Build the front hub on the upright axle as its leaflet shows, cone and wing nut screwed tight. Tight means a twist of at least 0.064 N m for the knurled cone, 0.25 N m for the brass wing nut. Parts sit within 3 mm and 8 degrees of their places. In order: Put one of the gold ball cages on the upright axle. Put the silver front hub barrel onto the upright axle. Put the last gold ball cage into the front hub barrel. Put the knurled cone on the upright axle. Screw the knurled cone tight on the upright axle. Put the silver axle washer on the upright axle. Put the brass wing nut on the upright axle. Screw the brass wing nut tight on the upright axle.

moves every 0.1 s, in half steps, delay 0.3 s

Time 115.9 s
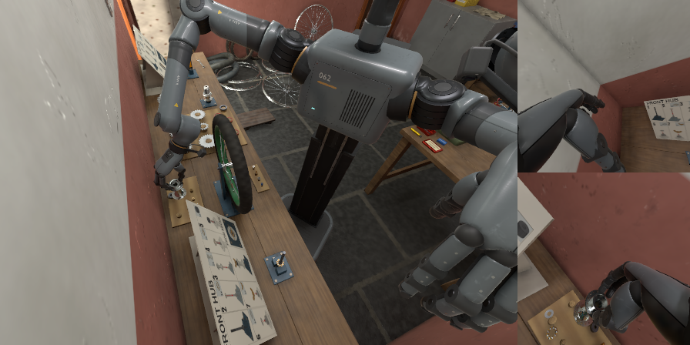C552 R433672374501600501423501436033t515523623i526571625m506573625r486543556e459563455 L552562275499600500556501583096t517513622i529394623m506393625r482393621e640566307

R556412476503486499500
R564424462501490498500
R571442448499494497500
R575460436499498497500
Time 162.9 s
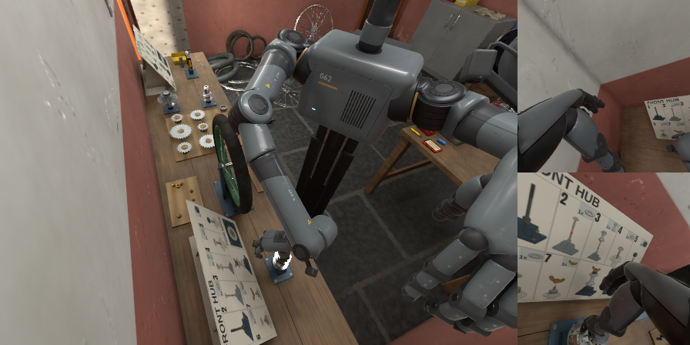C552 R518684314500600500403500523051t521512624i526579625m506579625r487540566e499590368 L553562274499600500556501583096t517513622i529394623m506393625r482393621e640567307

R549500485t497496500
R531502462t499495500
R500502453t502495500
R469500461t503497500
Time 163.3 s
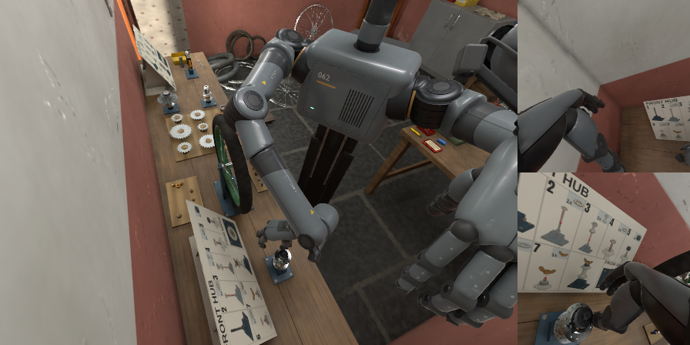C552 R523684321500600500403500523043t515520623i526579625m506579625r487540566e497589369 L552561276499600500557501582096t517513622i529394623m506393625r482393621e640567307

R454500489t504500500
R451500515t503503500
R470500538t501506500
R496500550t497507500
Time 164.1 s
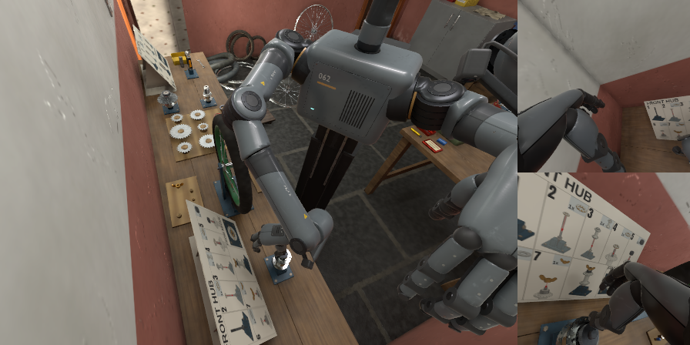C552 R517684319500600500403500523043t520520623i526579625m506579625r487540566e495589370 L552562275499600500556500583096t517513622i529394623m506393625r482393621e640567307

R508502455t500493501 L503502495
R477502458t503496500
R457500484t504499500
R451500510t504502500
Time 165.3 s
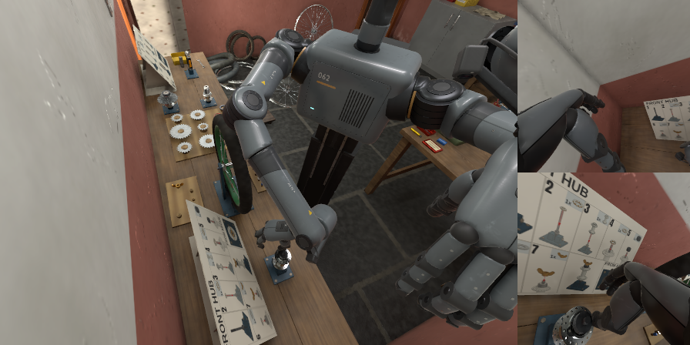C552 R522684321500600500403500523042t516521622i526579625m506579625r487540566e496589370 L551562276499600500557501582096t517513622i529394623m506393625r482393621e640567307

R459502478
R452500506t503501500 L494500503
R464498533t502503500
R486498551t499506500
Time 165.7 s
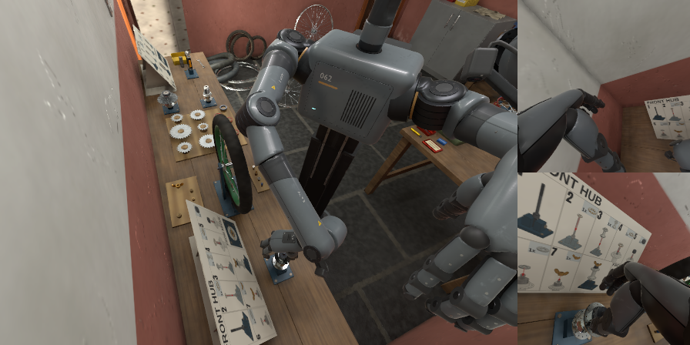C552 R523684312500600500403500523052t515511624i526579625m506579625r487540566e503591367 L553562274499600500556501583096t517513622i529394623m506393625r482393621e640567307

R512500559t494505500
R534500550t493501500
R551500523t496499500
R557500492t499499500
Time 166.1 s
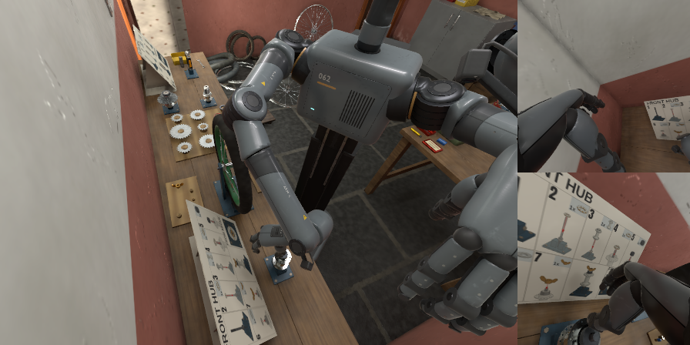C552 R517684319500600500403500523046t521517624i526579625m506579625r487540566e496589370 L552562274499600500556500583096t517513622i529394623m506393625r482393621e640567307

R540502463t501498500
R518502449
R506502464t501499500
hold
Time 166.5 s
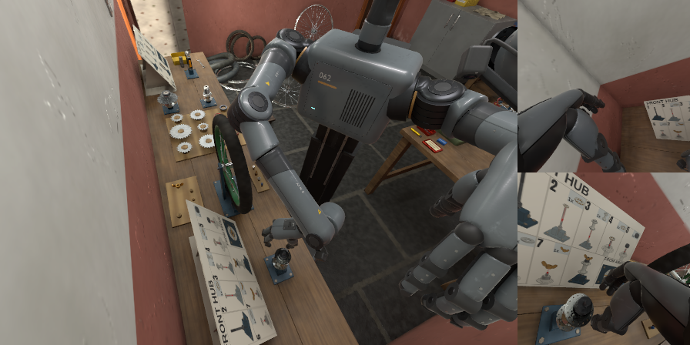C552 R527684321500600500403500523047t516516624i526579625m506579625r487540566e499589369 L552562275499600500556501583096t517513622i529394623m506393625r482393621e640567307

hold
R499498502
hold
hold
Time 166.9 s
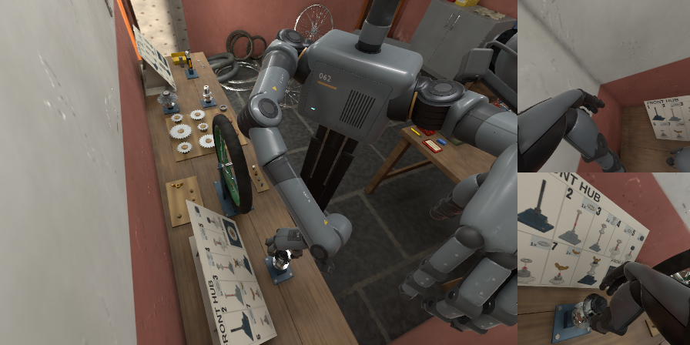C552 R528684315500600500403500523048t517514624i526579625m506579625r487540566e505591367 L552562275499600500556501583096t517513622i529394623m506393625r482393621e640567307

R501502498500462500500t500502500m500499500
R500500500500426500500t500506499i500498500m500497499r500500499
R500498500500414500500t500502500m500498500r500500501
R500498500500412500500t500502500r500500501
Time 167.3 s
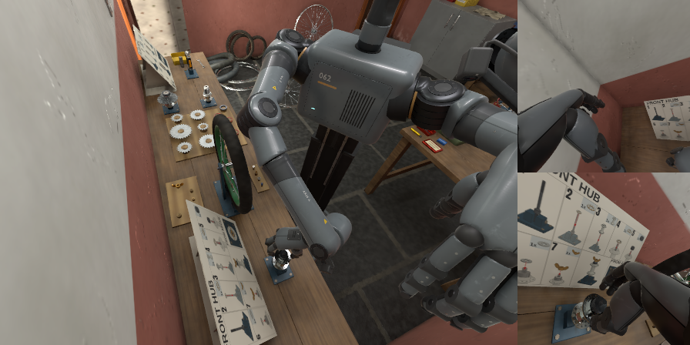C552 R528684315500600500402500519048t517514624i526579625m506579625r487540566e504591367 L552562275499600500556501583096t517513622i529394623m506393625r482393621e640567307

R500500500500414500500t500505500i500497500m500497500r500500499e461458518
R500500500500412500500t500504500i500495500m500496500r500501500
R500500500500414500500t500503500m500495500
R503500499500414500500i500499500m500499500r500500501
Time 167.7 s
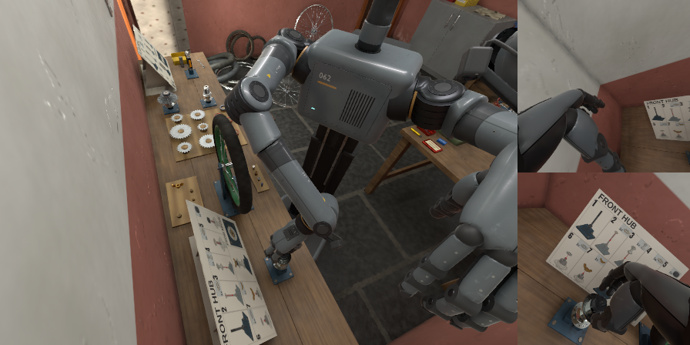C552 R528684315500600500411500454042t517518624i526577625m506577625r487540567e498582368 L552562275499600500556501583096t517513622i529394623m506393625r482393621e640567307

R502500501500414500500t500506499i500498499m500498499r500500499
R500498500498420499500t500501500i500499500m500499500r500499500
R500500500498452499500t500503500i500498500m500497500r500500499
Rt500499500i500501500m500501500r500500501
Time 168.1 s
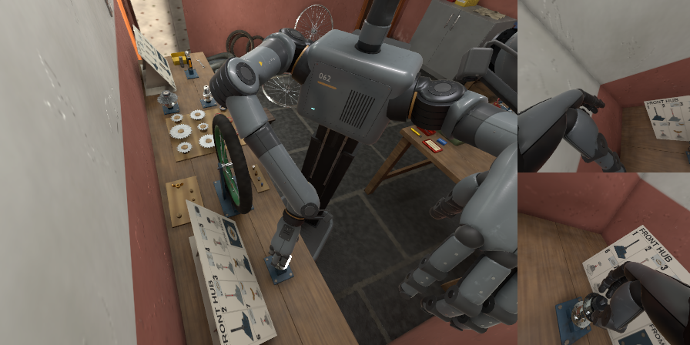C552 R529685314499600501459500409034t517522623i526573624m506573624r487541567e490573373 L552562275499600500556501583096t517513622i529394623m506393625r482393621e640567307

R501500498501498498500t500498500i500500501m500500501
Rt500501500i500498500m500498500
R498500499500502500500t500504500i500496500m500495500
Ri499494500m500495500
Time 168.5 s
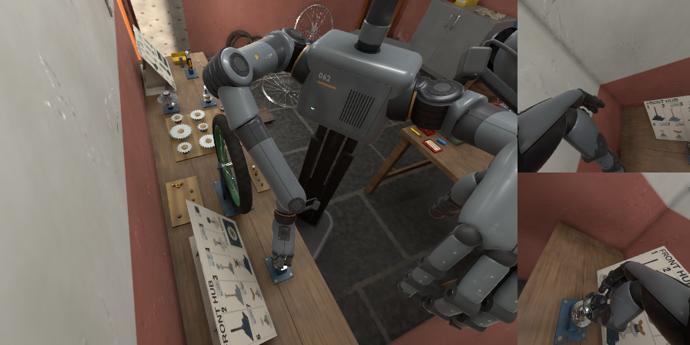C552 R529685315500600500488500401031t517524623i526572624m506571624r487540567e486569376 L552562275499600500556501583096t517513622i529394623m506393625r482393621e640567307

Rt500501500m500495500
Rt500498500i500495500m500495500
Ri499494500m500495500
Ri500499500m500495500
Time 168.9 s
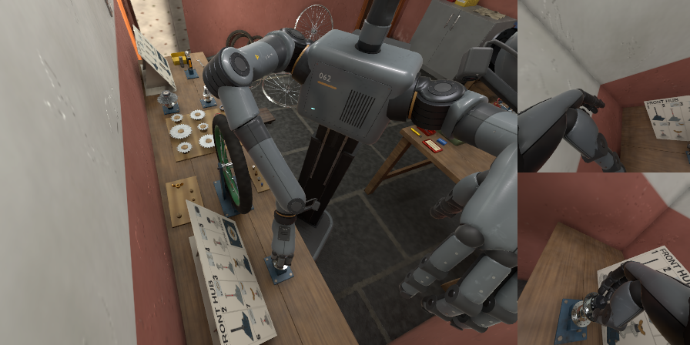C552 R529685315500600500488500401024t517526623i525567625m506567625r487540567e486569376 L552562275499600500556501583096t517513622i529394623m506393625r482393621e640567307

Rm500495500
Rm500497500
Rt500504499i500495499m500499499r500500499
R501500503t501509499i499493499m500497498r500500497
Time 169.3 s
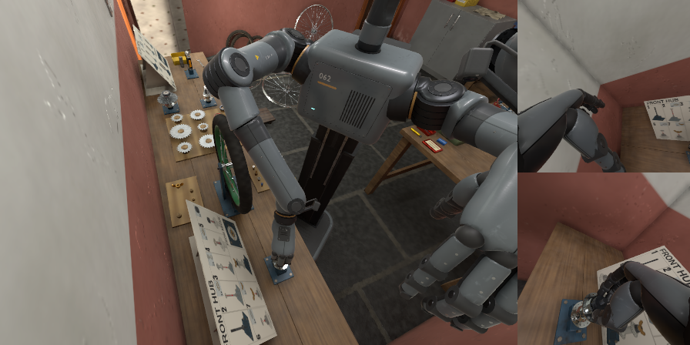C552 R529685314500600500488500401022t517524623i525564625m506560625r487540567e486569376 L552562275499600500556501583096t517513622i529394623m506393625r482393621e640567307

Rt501511498i499492498m500495497
R502500501500506500500r500500497
R500500500500536500500r500500497
R499500502500570500500t501506499i500495499m500497499r500500497
R499500502500584500500r500500497
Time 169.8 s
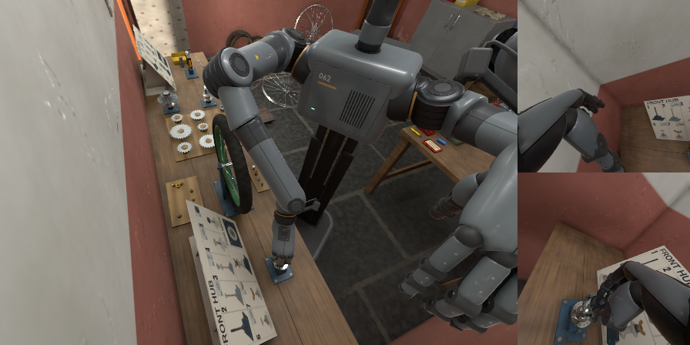C552 R529685314500600500488500401019t517526623i525563625m506560624r487540565e486569376 L552562275499600500556501583096t517513622i529394623m506393625r482393621e640567307

R499500502500588500500t501508498i500494498r500500497
R499500502500588500500t501509498i499493498
R499500502500580500500t501510498m500496499r500501497
R499500502500550500500
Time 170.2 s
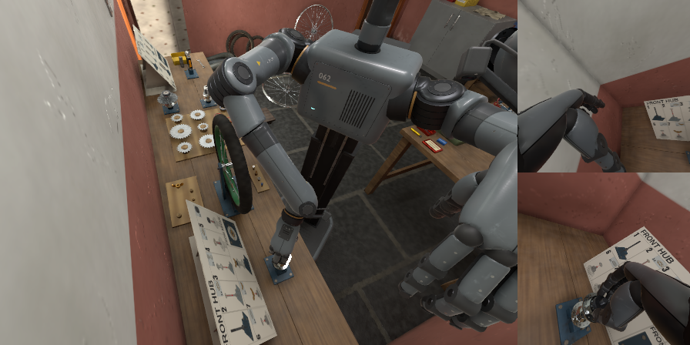C552 R529685315500600500447500415019t517526623i525563625m506560624r487540561e489575373 L552562275499600500556501583096t517513622i529394623m506393625r482393621e640567307

hold
Rt502508498i500495498m500498498r500501499
Rt502506499m500498499
R500500500500508500500t501508498r500501500
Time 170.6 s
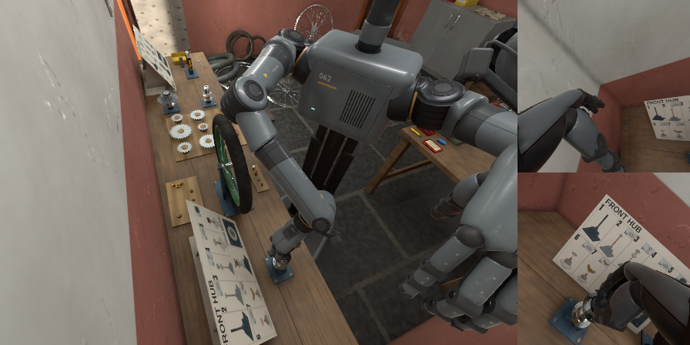C552 R529685315500600500410500456019t516526623i525562625m506559624r487541557e495582369 L552562275499600500556501583096t517513622i529394623m506393625r482393621e640567307

R500500500500546500500t501514497i499492498m500495499
R498500499500586500500t502516496i499491498m500494498
R497500501500606500500t502517495i499490497m500494497
R499500502500600500500t503520494i499490496m500493496
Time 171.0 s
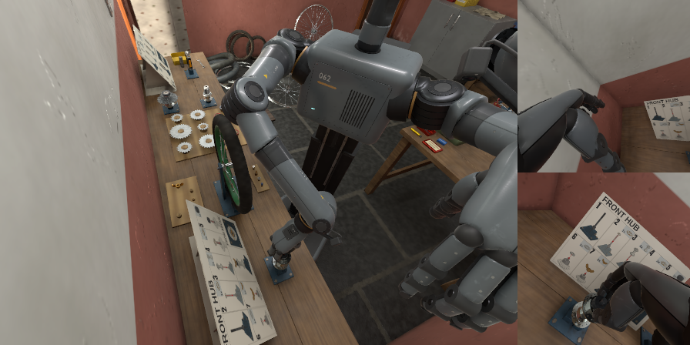C552 R528685315500600500409500458019t517526623i525563625m506560624r486542557e496583369 L552562275499600500556501583096t517513622i529394623m506393625r482393621e640567307

R499500502500562500500t503522493i499489496
R497500501500522500500t504523493i499488496m500492496
hold
hold
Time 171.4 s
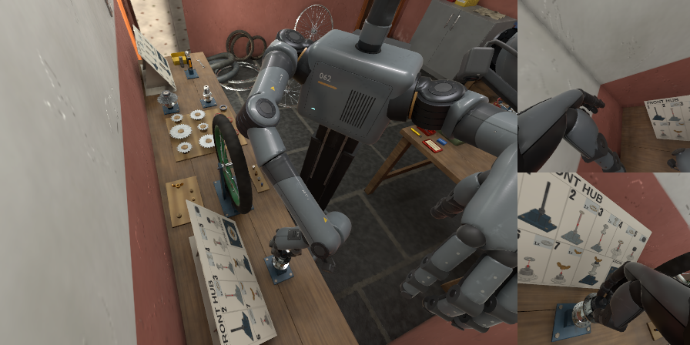C552 R529685315500600500404500528018t516526623i525562625m506559624r486543557e504593367 L553562275499600500556501583096t517513622i529394623m506393625r482393621e640567307

R496500500500544500500
R496500500500590500500
R497500501500608500500
R497500501500602500500
